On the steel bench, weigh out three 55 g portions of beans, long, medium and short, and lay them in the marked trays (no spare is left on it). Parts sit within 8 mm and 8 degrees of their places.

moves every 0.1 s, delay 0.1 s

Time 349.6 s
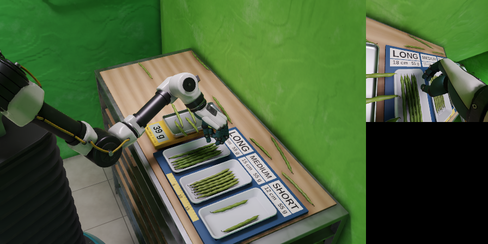C540 R526717490497599487598500483014t515532625i524561626m507561625r491540566l479539559e441692453

R488495557497473499500
R489497551498475499500
R490499544498478500500
R492502534498483500500
R495507522499489499500
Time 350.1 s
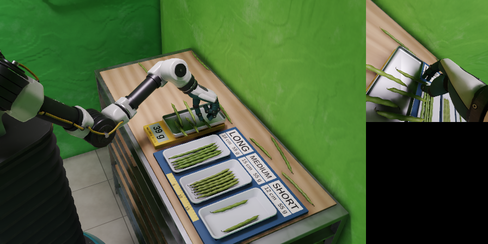C540 R521717519506598481595500530014t515532625i524561626m507561625r491540566l479539559e435688472

R496508511500494499500
R497503504
hold
hold
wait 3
R499498499
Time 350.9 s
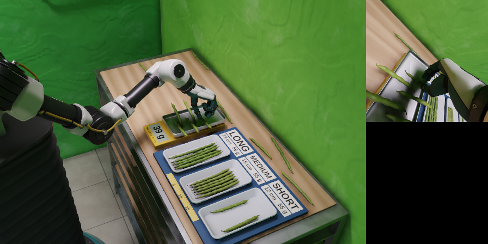C540 R520720522508598481594500535014t515532625i524561626m507561625r491540566l479539559e434689473

hold
hold
hold
R499504499t500497499i500503499m500503500
R499509498
R499511498i500503500
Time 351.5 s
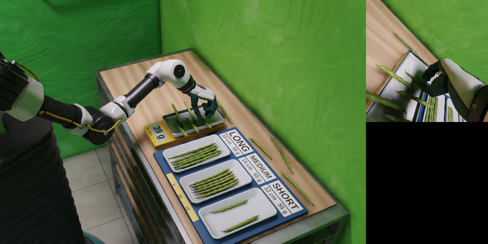C540 R520721522507598481594500535017t515531624i524562625m507563625r491540566l479539559e433689472

R499508500
hold
R498500500
hold
hold
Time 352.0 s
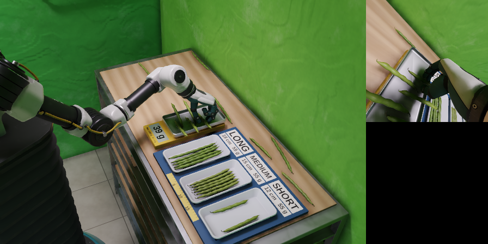C540 R520725522507598481594500535020t515529624i524564625m507564625r491540566l479539559e433689471

Rt500504500i500495500m500495500
hold
Ri500495500m500495500
Rt500503500i500495500m500495500
Rt500503501i500495500m500495500
Ri500494500m500495500
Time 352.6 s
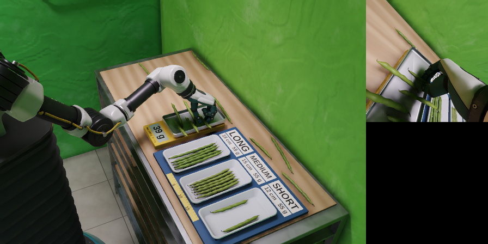C540 R520725522507598481594500535009t515533624i524558626m507557625r491540566l479539559e433689471

Rt500499500i500494500m499500500
Rt500504498i499499499m499499499r499501499
R499496499r499501498l500500499
R499483497500499501500m500498499r500500498l500500498
R501471491500496501500r500500498
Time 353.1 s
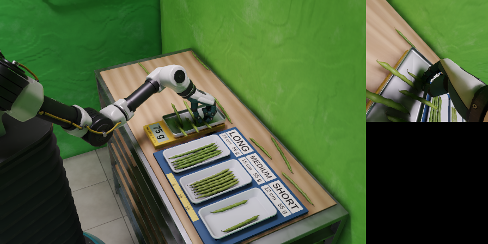C540 R520724522507598481594500535007t515533624i524555626m506556625r490541565l478539559e433689471

R505472472500487504500
R508482452500478507500
R511491442499473508500
R512497440498471508500
R511500441498471508500
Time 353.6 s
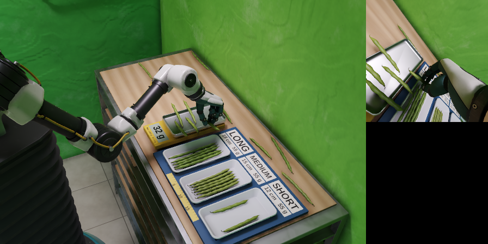C540 R525714500504598481576509565007t515534624i523556625m506556625r490540563l478539557e447690444

R510500441497472507500
R510500441496472507500
R510500441496472507500
R511501441495473506500
R511501441494473506500
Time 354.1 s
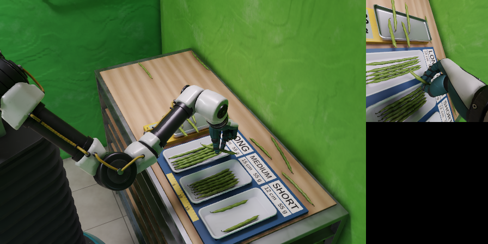C540 R530715472502597477536521591007t515534624i523556625m506556625r490540563l478539557e458678417

R511501441493473505500
R510500442493473504500
R509501444493473503500
R509502446493475502500
R507505453494478501500
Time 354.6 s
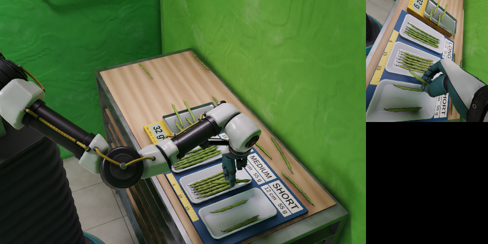C540 R537717439509594467486534593007t515534624i523556625m506556625r490540563l478539557e464665408

R505508462494482500500
R502513476496488500500
R499516490498494500500
R498510498
hold
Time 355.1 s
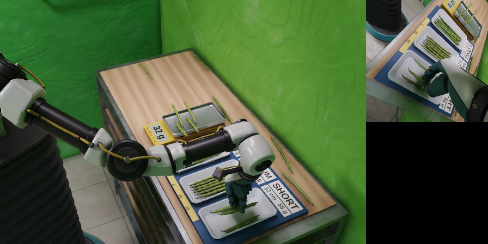C540 R541723422517592464461540583007t515534624i523556625m506556625r490540563l478539557e467664413

hold
hold
hold
R498498500
R498501501
R498506502500501499500
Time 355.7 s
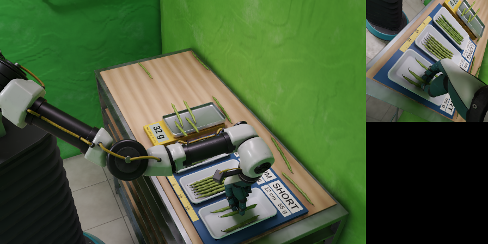C540 R541724422517591463461540583007t515534624i523556625m506556625r490540563l478539557e467664413

R497508502
R497507501500501499500
R497504501
hold
hold
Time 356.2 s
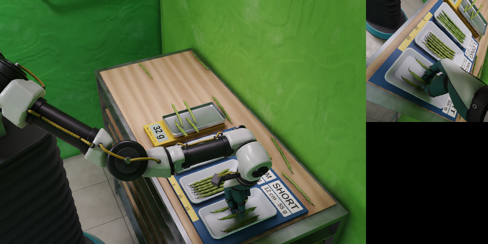C540 R541729423518591463462541583007t515534624i523556625m506556625r490540563l478539557e466666414

R498498500
hold
hold
Rt500501500i500499500m500499500
Rt500499500i500499500m500499500
Rt500498500i500502500m500502500
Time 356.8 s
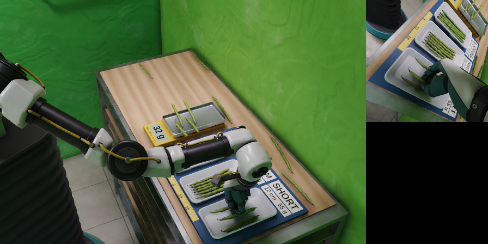C540 R541729423518591463462541583008t515533624i524556626m506556626r490540563l478539557e466666415

Rt500497500i500504500m500503500
Rm500503500
Rt500501500i500504500m500504500r500500501l500500501
Rt500501500r500500502
Rl500500502
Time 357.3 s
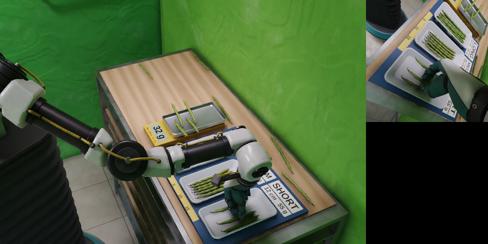C540 R541729423518591463462541583015t515532624i523561625m506561626r490540564l478539558e466666415

R496491505501502501500l501500501
R494479514502506501500r500500501l501500501
R491474529503513502500
R486480547505521504500
R483487558508525505500
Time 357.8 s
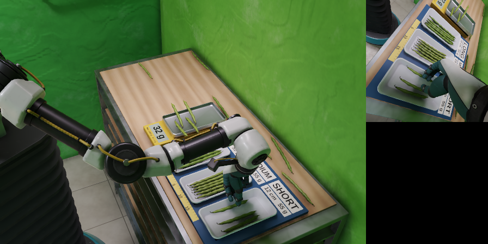C540 R538721432510593465474537589015t515532624i523562625m506561626r490540566l479539559e466665412

R482491562509527505500
R482492562509527505500
R481493561510527504500
R481493561510527502500
R481493561510527501500
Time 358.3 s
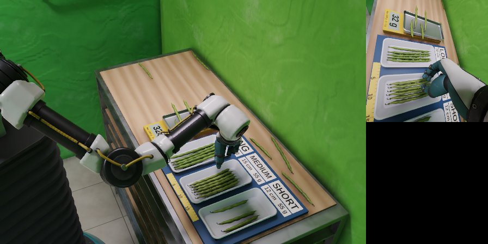C540 R527718469488598483523519595015t515532624i523562625m506562626r490540566l479539559e461674415

R481492562511527500500
R481493561511527499500
R480493561510527498500
R480493562510526498500
R480493561509526496500
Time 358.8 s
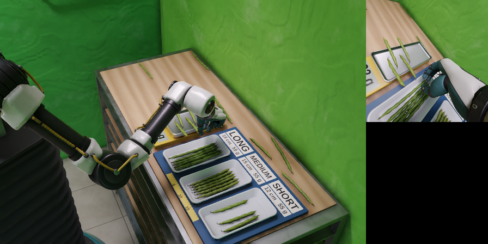C540 R518715500487599507563503578015t515532624i523562625m506562626r490540566l479539559e452686426

R480494561508526495500
R481496556508524495500
R483501549506520495500
R488508535504515496500
R493516519502508497500
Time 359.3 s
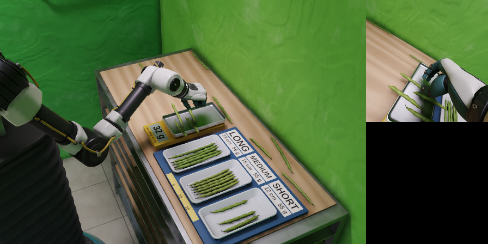C540 R509715532502597524590488542015t515532624i523562625m506562626r490540566l479539559e428697461

R497515506501503498500
R498508501
hold
hold
hold
R499504500t500498500i500502500m500503500
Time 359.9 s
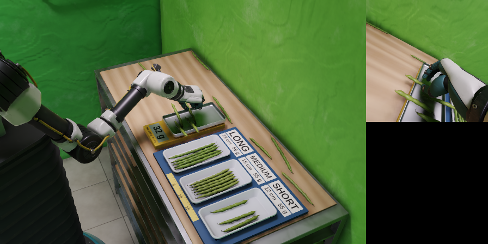C540 R508719534504597525591486540015t515532624i523562625m506562626r490540566l479539559e425698462

R499510499
R499511499i500502500
R499508499
hold
R498500500
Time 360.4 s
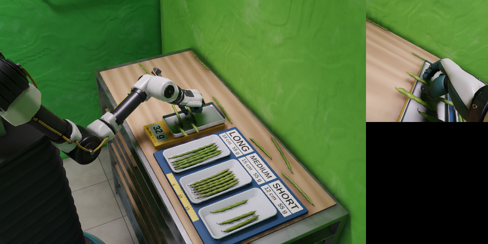C540 R508724534504597525591486540020t515530624i523564625m506564626r490540566l479539559e424698461

hold
hold
R499498500t500505500i500495500m500494500
hold
Rt500505500i500494500m500494500
Rt500504500i500494500m500494500
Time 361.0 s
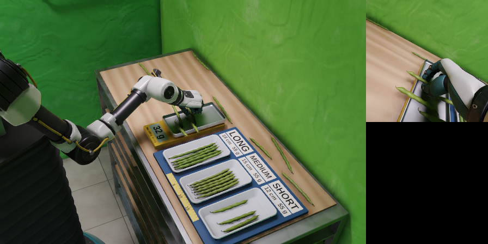C540 R508725534504597525591486540011t515534624i524560626m506559626r490540566l479539559e424698461

Rt500504500i500494500m500494500
Rt500501500i500498499m500499499
R499496499t501503499m500499498r500500499l500500499
R499483496499501500500r500500498l500500498
R501470490499504500500r500500497
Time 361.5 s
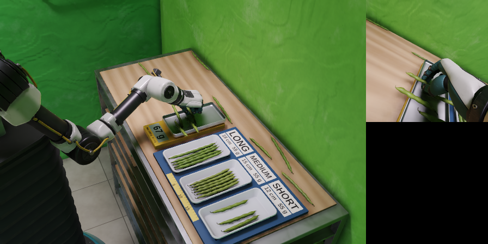C540 R508722533504597524591486539007t515535625i524557625m506557625r490540565l479539558e424698461

R507473472498512501500m500499500l500500498
R512485452497521501500
R514495442496525502500
R514501440496526502500
R515503441496526502500
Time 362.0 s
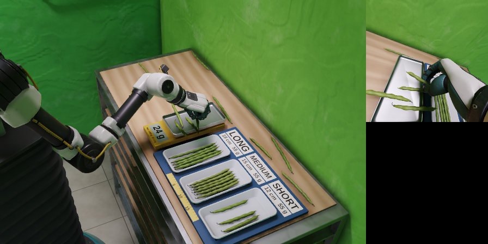C540 R515715508509598517599490505007t515535625i524557625m507557626r490540563l478539557e429700451

R515504441496526502500
R515504442496525503500
R515504440497526503500
R515504441497526503500
R516504441497525504500
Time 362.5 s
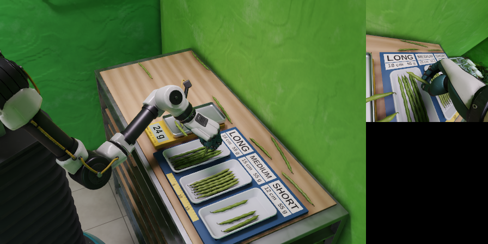C540 R523718479510599508593493463007t515535625i524557625m507557626r490540563l478539557e435698437

R516503441498525504500
R515503441498525504500
R515503442498525504500
R515503444499524504500
R513503451499521504500
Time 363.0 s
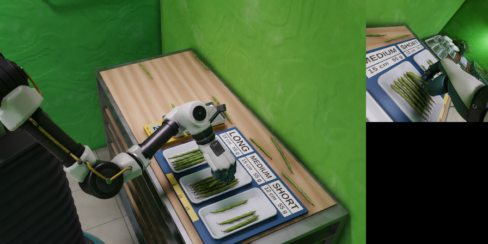C540 R533721444504600501563499422007t515535625i524557625m507557626r490540563l478539557e449688419

R511504458499518503500
R507506471500513502500
R504508481500508501500
R501505491499504500500
hold
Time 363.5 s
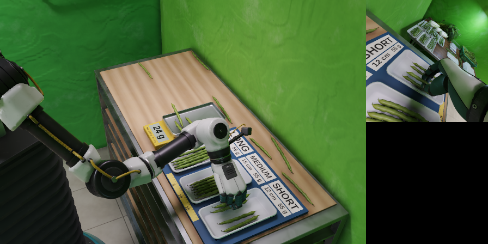C540 R537725429500600500545500411007t515535625i524557625m507557626r490540563l478539557e453683415

R499498501500500500500
hold
hold
R502503495
R504507490500501500500
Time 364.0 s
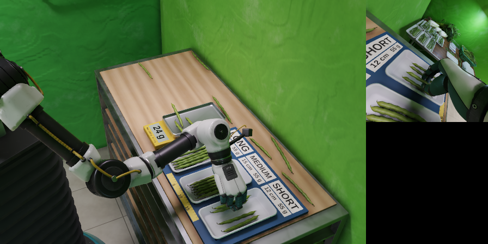C540 R538726428500600500544500410007t515535625i524557625m507557626r490540563l478539557e453683415

R502508492
R500507497
R499505500
hold
hold
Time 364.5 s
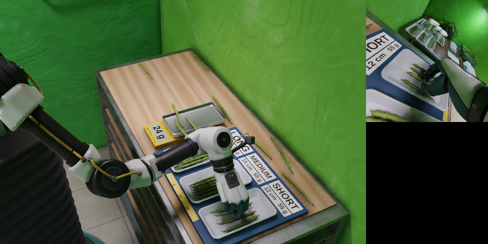C540 R539730426500600500544500410007t515535625i524557625m507557626r490540563l478539557e453683416

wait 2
Rt500502499
Rt500501500i500499500m500499500
Rt500499500i500501500m500501500
Rt500497500i500504500m500504500
Rt500496500i500504500m500504500
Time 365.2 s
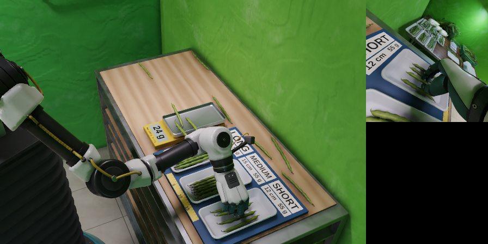C540 R539730426500600500544500410008t515534625i524558625m507557626r490540563l478539557e453683416

Rt500498500m500504500r500500501
Rr500500502l500500502
hold
R498496501r500500502
R496486508499496500500l501500501
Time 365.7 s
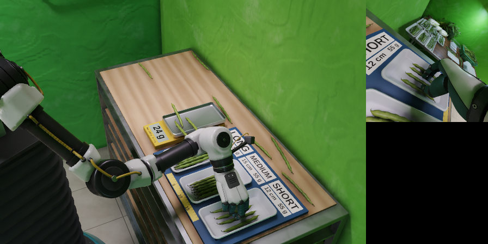C540 R539730426500600500544500410016t515531625i524561625m507562626r490540564l478539558e453683416

R494476518499492501500
R489477535499484502500
R483485550498476503500
R480491559497472503500
R480493560498472502500
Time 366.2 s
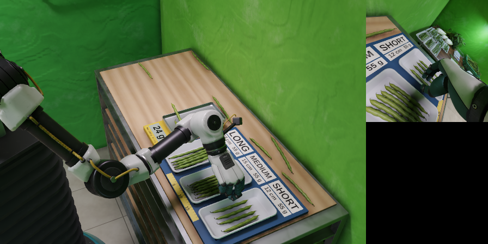C540 R534722440497600498563500422016t515531625i524561625m507562626r490540566l479539559e451686419

R481494559498472502500
R481494559497472502500
R480495559496472502500
R480495559496472501500
R480494559497472501500
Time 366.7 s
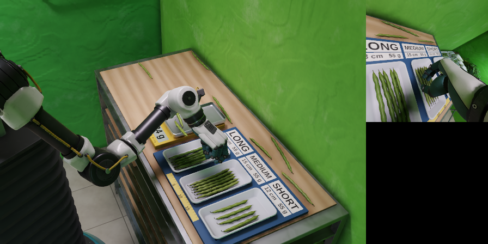C540 R524719472496599490594500465016t515531625i524561625m507562626r490540566l479539559e441695439

R480494559497472501500
R480494557497473500500
R481495554497474499500
R482496548497477499500
R485498540498481499500
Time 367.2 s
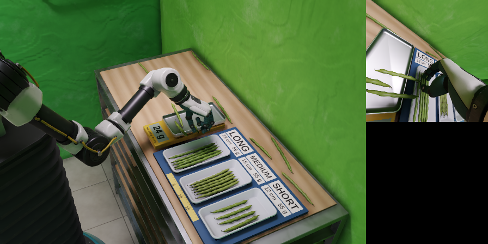C540 R514717503503598483599500516016t515531625i524561625m507562626r490540566l479539559e430696460

R489504528498486500500
R493508517499491500500
R496506508
hold
hold
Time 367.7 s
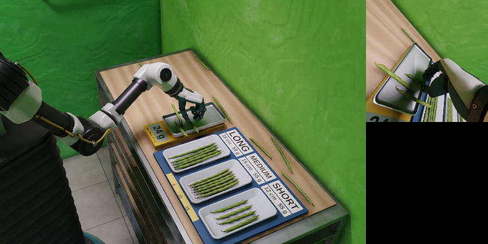C540 R509719517508598480593500538016t515531625i524561625m507562626r490540566l479539559e425695467

hold
R498505500t500498500i500503500m500502500
R498511500
R498512500
R499508500
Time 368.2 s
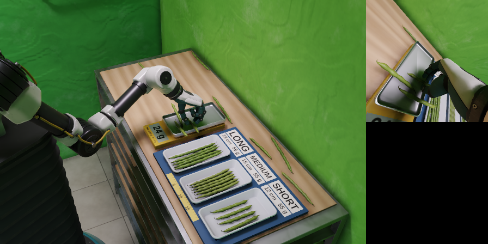C540 R509724517508598481593500537020t515530625i524564625m507564626r490540566l479539559e425696467

R499503500
hold
hold
Rt500506500i500494500m500494500
hold
Rt500506500i499494500m500494500
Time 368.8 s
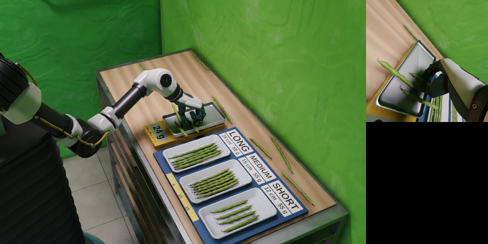C540 R509725517508598481593500537014t515532625i524561626m507561626r490540566l479539559e424696466

Rt500505500i499494500m500494500
Rt500505500i500494500m500494500
Rt500502499i500498499m500498499
R499496499t500504498m499498498r500500499l500500499
R500483495501503500500t501505498r500500498
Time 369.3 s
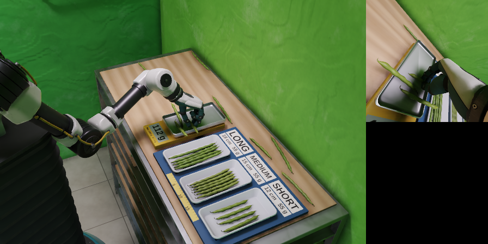C540 R509725517508598481593500537007t515535625i524556626m507557626r490540565l479539559e425696466

R503469488501507500500l500500498
R509471470502518500500r500501498
R515484451504528501500
R518495441505534501500
R519499440504535500500
